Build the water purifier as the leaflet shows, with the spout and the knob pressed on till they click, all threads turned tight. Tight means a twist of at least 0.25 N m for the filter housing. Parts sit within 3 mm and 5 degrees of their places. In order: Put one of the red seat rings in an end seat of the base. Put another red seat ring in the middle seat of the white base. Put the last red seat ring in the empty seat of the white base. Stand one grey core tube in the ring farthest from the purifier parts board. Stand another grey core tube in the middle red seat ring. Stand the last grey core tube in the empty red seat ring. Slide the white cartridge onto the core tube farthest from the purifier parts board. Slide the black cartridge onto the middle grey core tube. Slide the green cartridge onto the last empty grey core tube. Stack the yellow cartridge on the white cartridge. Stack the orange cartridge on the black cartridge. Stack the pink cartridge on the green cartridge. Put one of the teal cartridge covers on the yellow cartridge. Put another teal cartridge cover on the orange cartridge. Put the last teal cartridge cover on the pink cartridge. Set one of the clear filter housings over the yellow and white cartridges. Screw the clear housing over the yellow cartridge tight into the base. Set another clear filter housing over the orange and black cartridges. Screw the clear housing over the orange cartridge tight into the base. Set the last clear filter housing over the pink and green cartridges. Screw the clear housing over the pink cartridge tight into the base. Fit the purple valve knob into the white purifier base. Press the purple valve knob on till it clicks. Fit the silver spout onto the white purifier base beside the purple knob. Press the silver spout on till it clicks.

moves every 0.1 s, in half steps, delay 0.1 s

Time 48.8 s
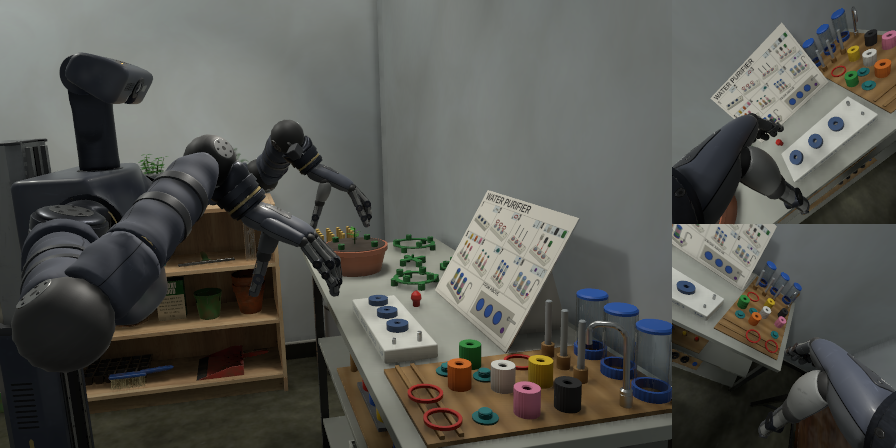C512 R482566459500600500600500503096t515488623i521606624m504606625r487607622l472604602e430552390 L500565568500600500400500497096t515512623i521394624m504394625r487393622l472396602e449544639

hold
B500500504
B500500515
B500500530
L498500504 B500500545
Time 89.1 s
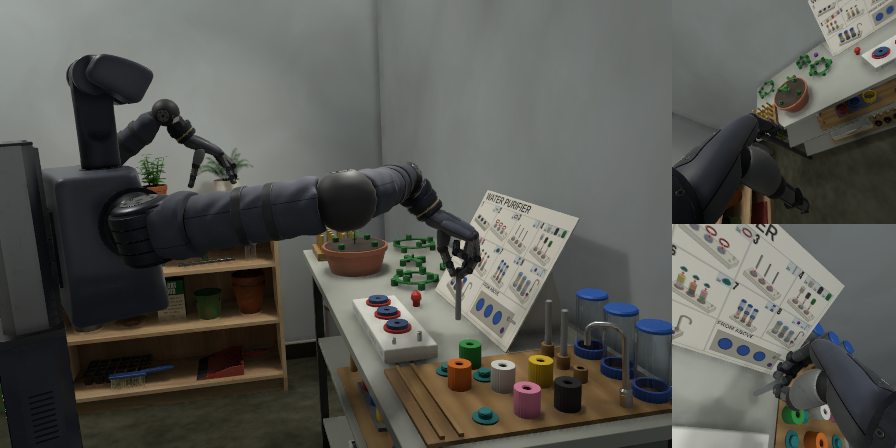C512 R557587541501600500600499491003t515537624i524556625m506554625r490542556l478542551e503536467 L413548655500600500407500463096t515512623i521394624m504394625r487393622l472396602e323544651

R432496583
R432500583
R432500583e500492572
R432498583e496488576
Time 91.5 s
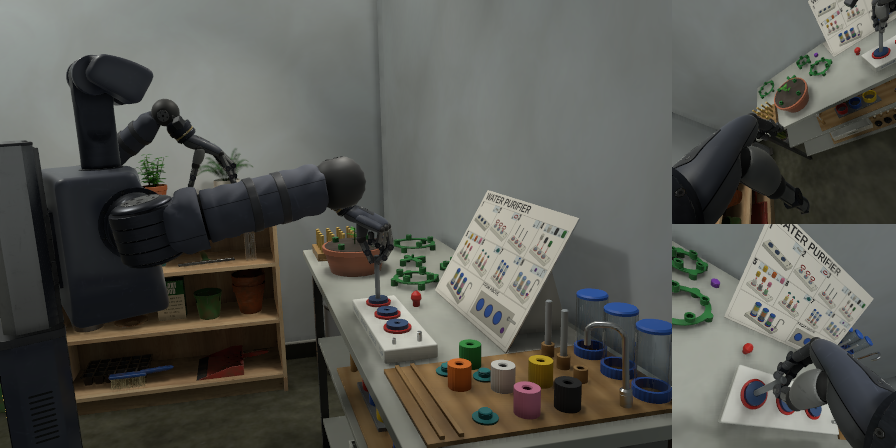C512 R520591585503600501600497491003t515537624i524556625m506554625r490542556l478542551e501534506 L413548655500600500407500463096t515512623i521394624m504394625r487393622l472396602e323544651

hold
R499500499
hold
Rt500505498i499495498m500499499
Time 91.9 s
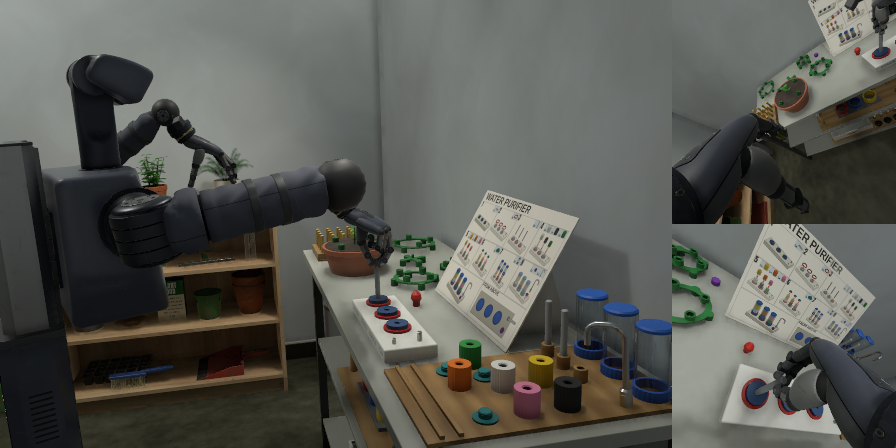C512 R520592585503600501600497491003t515537624i524556625m506554625r490542556l478542551e501535506 L413548655500600500407500463096t515512623i521394624m504394625r487393622l472396602e323544651

Rt500502500i500498500m500499500
R500500500500498500500t500499500i500501500m500501500
Rt500498500i500502500m500502500
R500498500500502500500t500497500i500504500m500504500
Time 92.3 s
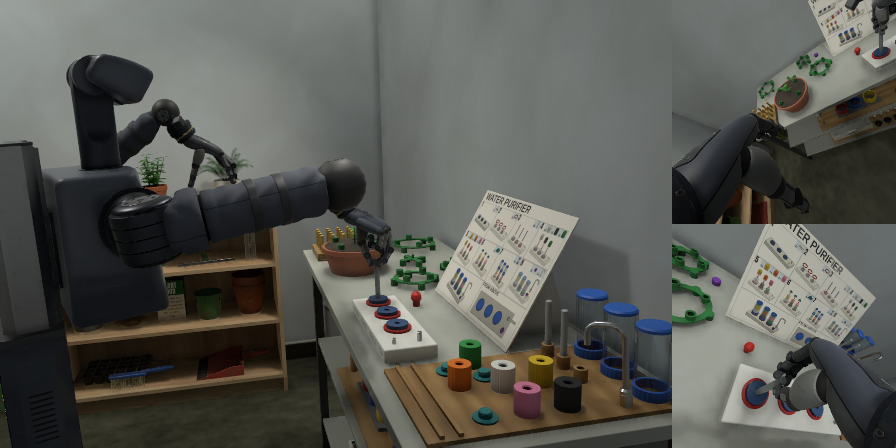C512 R520592585503600501600497492005t515536625i524557626m506554625r490542556l478542551e501535506 L413548655500600500407500463096t515512623i521394624m504394625r487393622l472396602e323544651

R500496500t500496500i500504500m500505500
R500490500t500489500i500512500m500514500r500500503l501498502
R501470499t500488500i500512500m500514500r500499504l500499503
R506450495r500500505l501498505
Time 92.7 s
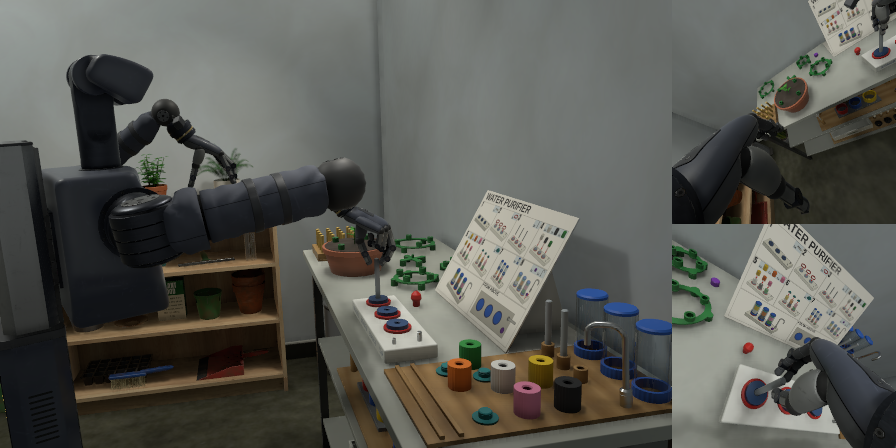C512 R520590585503600501600497491021t515529624i524565626m506564625r490542558l479541552e501535506 L413548655500600500407500463096t515512623i521394624m504394625r487393622l472396602e323544651

R518446481r500499504l500499503
R533456462r499500504e505474461
R551478443l500500502e510486440
R568498429r500500502e512498430
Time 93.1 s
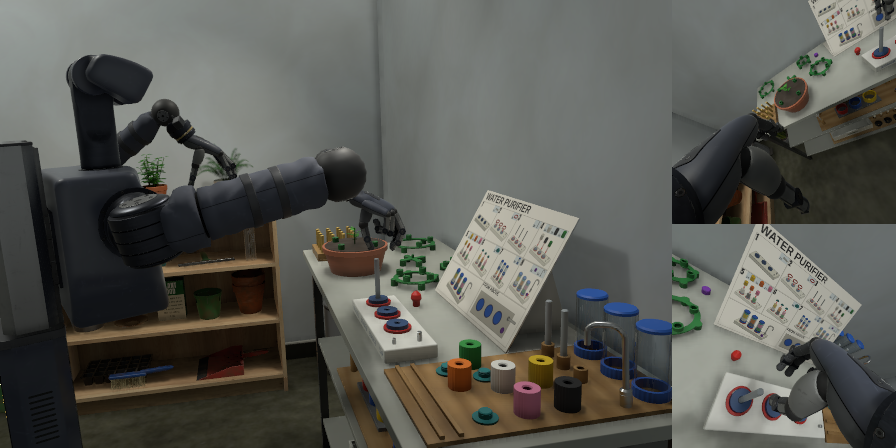C512 R525580580503600501599497491035t515522624i524572626m506572625r490541563l478540556e501530502 L412548655500600500407500463096t515512623i521394624m504394625r487393622l472396602e323544651

R572510422r500500502
R574510421l500500502
R572510422499500501500r500499501
R572510422
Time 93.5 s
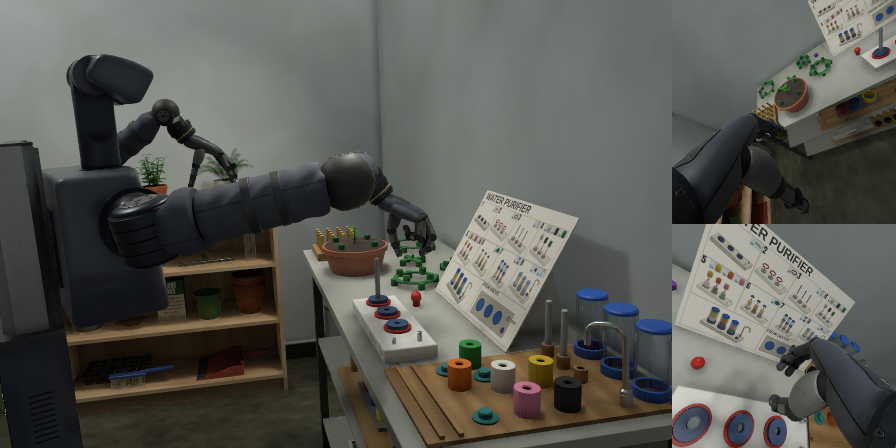C512 R541582563503600501600497491035t515521624i524572626m506572625r490541565l478540558e503531486 L413548655500600500407500463096t515512623i521394624m504394625r487393622l472396602e323544651

R574510423r500499501e498508438
R574512423e496506445
R571510423500500500500e496510450
R571510423e494514452
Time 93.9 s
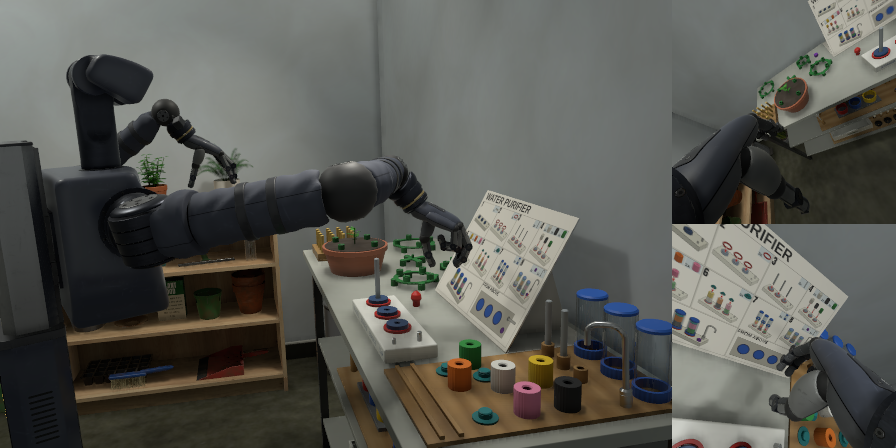C512 R554584549502600501600498491035t515521624i524572626m506572625r490540566l478540559e503534473 L413548655500600500407500463096t515512623i521394624m504394625r487393622l472396602e323544651

R572510422500500500500e494512457
R572510422e496508469
R572510422499500501500
R572508425
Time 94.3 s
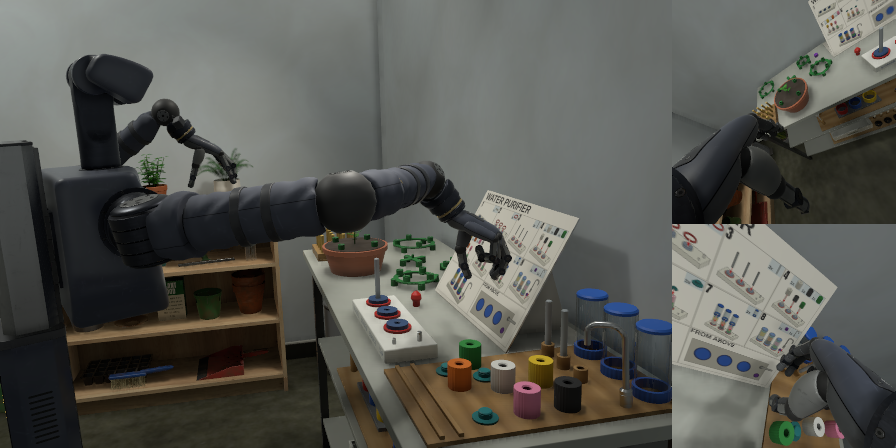C512 R571587530501600500600499491035t515521624i524572626m506572625r490540566l478540559e502536465 L413548655500600500407500463096t515512623i521394624m504394625r487393622l472396602e323544651

R572510425
R572510422500500500500
R572510422
R571510426
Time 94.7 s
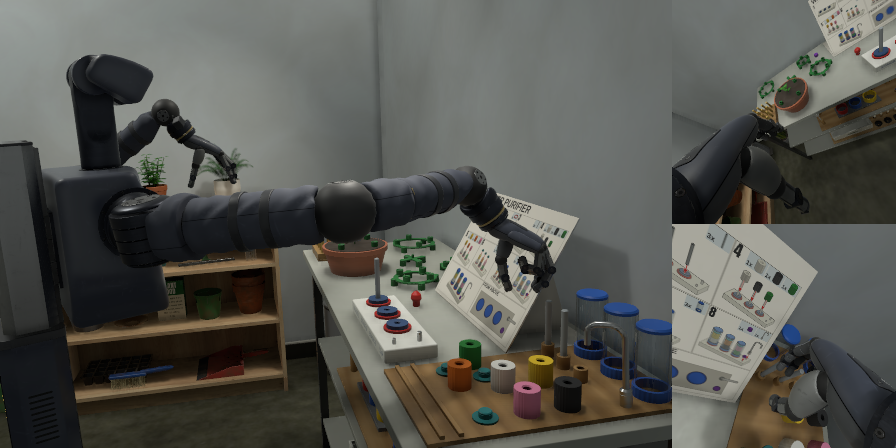C512 R587589514500600500600500491035t515521624i524572626m506572625r490540566l478540559e502539462 L413548655500600500407500463096t515512623i521394624m504394625r487393622l472396602e323544651

R560508435e509506519
R548506449
R527502470
hold
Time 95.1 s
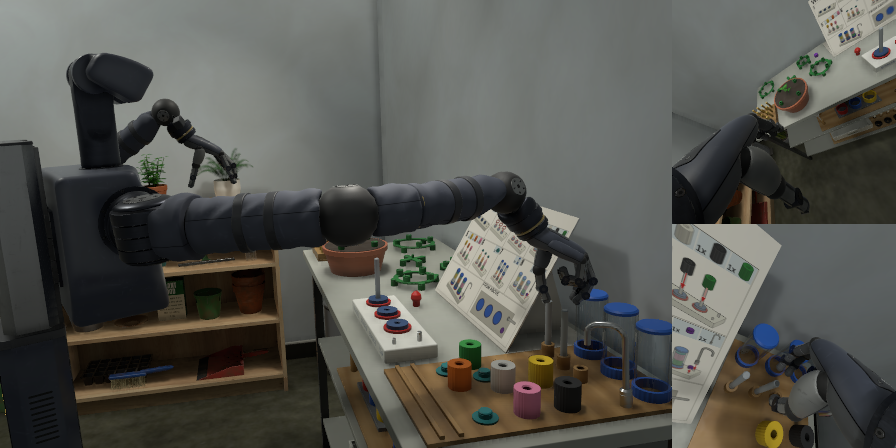C512 R599590501500600500600500491035t515521624i524572626m506572625r490540566l478540559e503541465 L413548655500600500407500463096t515512623i521394624m504394625r487393622l472396602e323543651

R500500500500500500500
hold
hold
R500514500t500505500i500495500m500496500
R500528500i500494500m500495500
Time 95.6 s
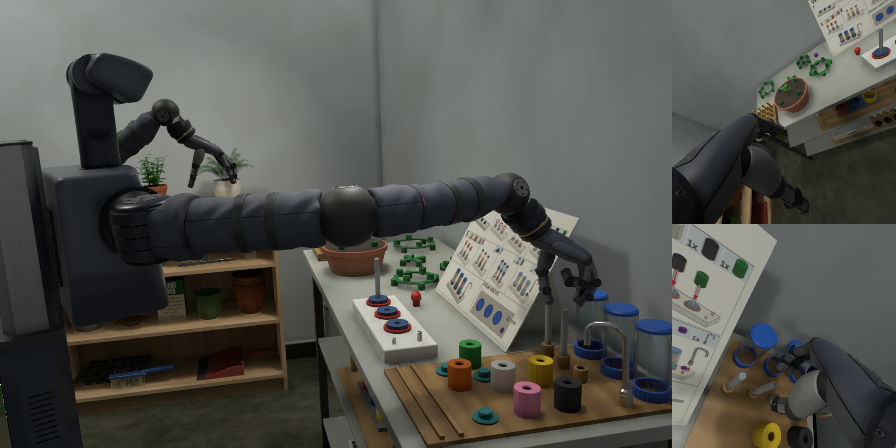C512 R599591501500600500600500491035t515521624i524572626m506572625r490540566l478540559e503542466 L413548655500600500407500463096t515512623i521394624m504394625r487393622l472396602e323543651

R500532500t500505500i500494500
R499526501t500505500i500494500m500495500
R499518501t500504500i500494500m500495500
R500512500t500504500i500493500m501495500
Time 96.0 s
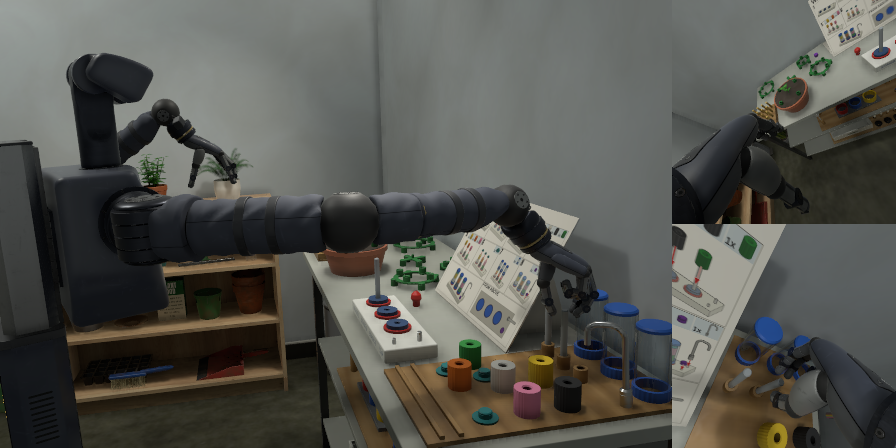C512 R599596501500600500600500491023t515527624i524565626m506566625r490540566l478540559e503544466 L413548655500600500407500463096t515512623i521394624m504394625r487393622l472396602e323543651

Rt500504500i500493500m501495500
Rt500504500i500493500m500495500
Rt500505500i499493500m500495500
Rt500505500i499494499m500495500
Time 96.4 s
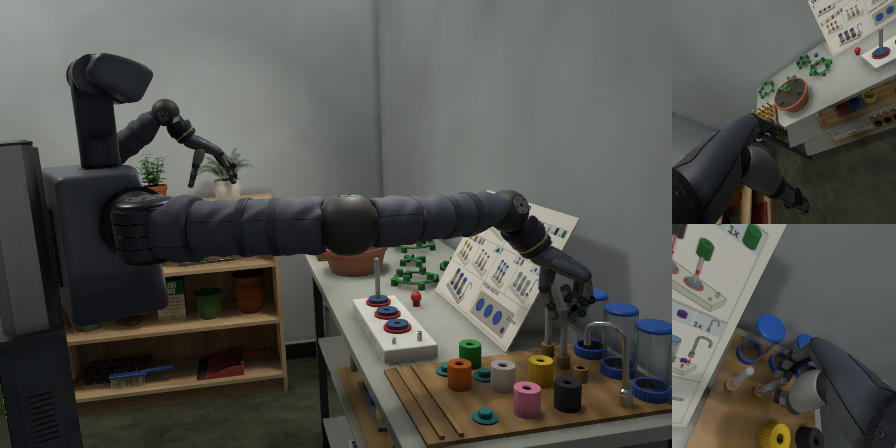C512 R599598501500600500600500491011t515532625i524557626m507560625r490540566l478540559e503545466 L413548655500600500407500463096t515512623i521394624m504394625r487393622l472396602e323543651

Rt500505500m500495500
Rt500502499m500499499
R499496499t501507498i499496499m500498498r500500499
R499492499t501511496i499495498m499496497r500500497l501500498
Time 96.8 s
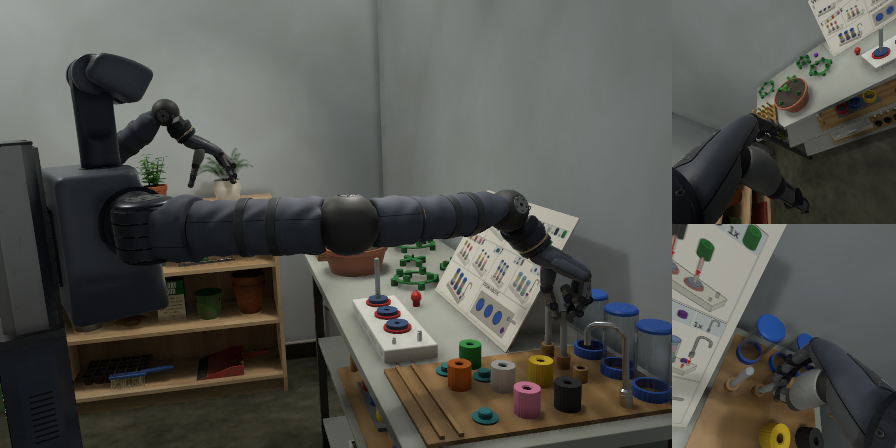C512 R599598501500600500600500491005t515534625i524552626m507556626r490540566l478540559e503545466 L413548655500600500407500463096t515512623i521394624m504394625r487393622l472396602e323543651

R500480500t501512496i499494498m499494497
R500470500r500500497l501501497
R500458500m500493497r500500497
R496456504l501500498
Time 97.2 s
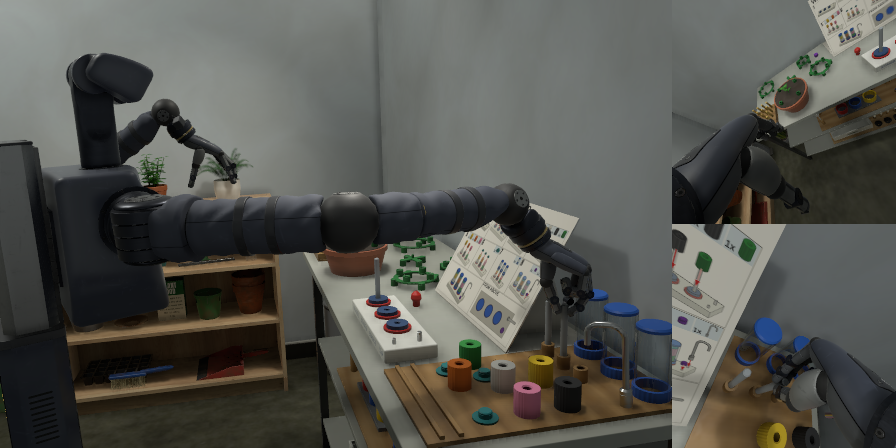C512 R599594501500600500600500491002t515537624i524550625m506557625r490540563l479540557e503544465 L413548655500600500407500463096t515512623i521394624m504394625r487393622l472396602e323543651

R473468524t501510497r500500497l500500498
R445486547e492482470
R424496562r500501497l500500498e490484468
R417496569e493482480
